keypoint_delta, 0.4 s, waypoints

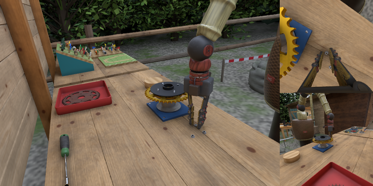R 186 410 605, 0 100 0, 81 0 -59, 23. Base. Camera 435, -3 41 91, 100 8 0

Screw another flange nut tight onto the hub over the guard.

R500507500500499499501499500 B500500500
